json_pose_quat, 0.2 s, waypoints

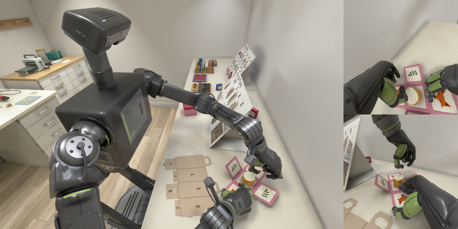R 471 -41 22, -9 68 -73, 92 33 20, 52, tips 15 13 124, 21 80 125, 4 80 125, -12 81 121, -27 83 109. L 570 7 72, -9 6 -99, -98 18 10, 14, tips 18 -27 106, 17 -68 107, 6 -43 74, -10 -40 66, -21 -39 60. Base. Camera 359 -408 641, -24 77 -59, 97 24 -7
{"right": {"position": [0.471, -0.041, 0.022], "rotation": [0.238, -0.504, -0.781, -0.282], "gripper": 0.052, "thumb": [0.015, 0.013, 0.124], "index": [0.021, 0.080, 0.125], "middle": [0.004, 0.080, 0.125], "ring": [-0.012, 0.081, 0.121], "little": [-0.027, 0.083, 0.109]}, "left": {"position": [0.570, 0.007, 0.072], "rotation": [0.014, 0.640, -0.766, -0.051], "gripper": 0.014, "thumb": [0.018, -0.027, 0.106], "index": [0.017, -0.068, 0.107], "middle": [0.006, -0.043, 0.074], "ring": [-0.010, -0.040, 0.066], "little": [-0.021, -0.039, 0.060]}, "base": [0.000, 0.000, 0.000]}

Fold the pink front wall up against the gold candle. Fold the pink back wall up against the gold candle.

{"right": {"position": [0.470, -0.041, 0.016], "rotation": [0.243, -0.507, -0.780, -0.275], "gripper": 0.053, "thumb": [0.015, 0.012, 0.124], "index": [0.021, 0.081, 0.125], "middle": [0.004, 0.081, 0.125], "ring": [-0.015, 0.086, 0.122], "little": [-0.027, 0.084, 0.109]}, "left": {"position": [0.590, -0.022, 0.058], "rotation": [0.062, 0.602, -0.792, -0.080], "gripper": 0.013, "thumb": [0.018, -0.027, 0.105], "index": [0.017, -0.068, 0.108], "middle": [0.006, -0.044, 0.074]}}
